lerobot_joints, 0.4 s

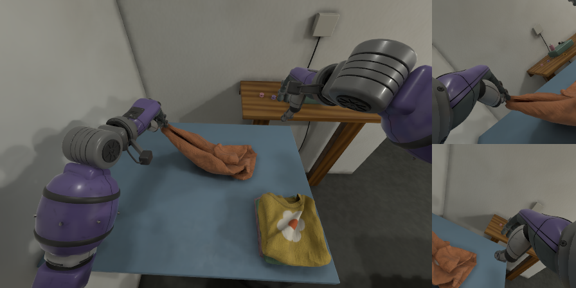R joints 93 48 -68 121 38 -75 70, 548 -100 262, 25 15 -96, 97 5 26, 43, tips 15 18 124, 21 76 125, 4 76 125, -13 76 121. L joints 26 15 4 127 19 -61 -1, 530 215 182, 53 -6 -85, -84 11 -53, 0, tips 12 -49 121, 22 -46 124, 3 -49 126, -13 -47 122. Torso joints 459. Base. Head 8 48. Camera 152 11 544, 66 9 -74, 14 -99 0
{"right_j1.pos": 93.3, "right_j2.pos": 47.5, "right_j3.pos": -68.0, "right_j4.pos": 121.0, "right_j5.pos": 37.8, "right_j6.pos": -75.0, "right_j7.pos": 69.9, "right_grip.pos": 45, "right_thumb_x.pos": 15.0, "right_thumb_y.pos": 17.7, "right_thumb_z.pos": 124.4, "right_index_x.pos": 21.3, "right_index_y.pos": 75.6, "right_index_z.pos": 125.2, "right_middle_x.pos": 4.3, "right_middle_y.pos": 76.1, "right_middle_z.pos": 125.1, "right_ring_x.pos": -12.7, "right_ring_y.pos": 76.4, "right_ring_z.pos": 121.5, "left_j1.pos": 26.3, "left_j2.pos": 14.6, "left_j3.pos": 4.3, "left_j4.pos": 126.8, "left_j5.pos": 19.0, "left_j6.pos": -60.8, "left_j7.pos": -0.5, "left_grip.pos": 0, "left_thumb_x.pos": 11.9, "left_thumb_y.pos": -49.3, "left_thumb_z.pos": 121.4, "left_index_x.pos": 21.5, "left_index_y.pos": -45.8, "left_index_z.pos": 124.1, "left_middle_x.pos": 2.7, "left_middle_y.pos": -49.2, "left_middle_z.pos": 126.0, "left_ring_x.pos": -12.6, "left_ring_y.pos": -47.1, "left_ring_z.pos": 121.8, "t1.pos": 459.2, "forward.pos": 0.0, "left.pos": 0.0, "turn_left.pos": 0.0, "pan.pos": 8.0, "tilt.pos": 47.9}

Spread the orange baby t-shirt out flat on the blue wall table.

{"right_j1.pos": 93.2, "right_j2.pos": 47.6, "right_j3.pos": -68.0, "right_j4.pos": 121.0, "right_j5.pos": 37.7, "right_j6.pos": -75.0, "right_j7.pos": 69.9, "right_grip.pos": 45, "right_thumb_x.pos": 14.9, "right_thumb_y.pos": 17.4, "right_thumb_z.pos": 124.0, "right_index_x.pos": 21.3, "right_index_y.pos": 75.6, "right_index_z.pos": 125.2, "right_middle_x.pos": 4.3, "right_middle_y.pos": 76.1, "right_middle_z.pos": 125.0, "right_ring_x.pos": -12.1, "right_ring_y.pos": 76.7, "right_ring_z.pos": 121.8, "left_j1.pos": 26.4, "left_j2.pos": 14.5, "left_j3.pos": 4.2, "left_j4.pos": 126.8, "left_j5.pos": 18.7, "left_j6.pos": -60.9, "left_j7.pos": -0.5, "left_grip.pos": 0, "left_thumb_x.pos": 21.2, "left_thumb_y.pos": -82.9, "left_thumb_z.pos": 98.8, "left_index_x.pos": 17.8, "left_index_y.pos": -22.8, "left_index_z.pos": 110.5, "left_middle_x.pos": 5.7, "left_middle_y.pos": -33.9, "left_middle_z.pos": 117.4, "left_ring_x.pos": -12.6, "left_ring_y.pos": -47.0, "left_ring_z.pos": 121.8, "t1.pos": 459.2, "forward.pos": 0.0, "left.pos": 0.0, "turn_left.pos": 5.9, "pan.pos": 8.0, "tilt.pos": 47.9}
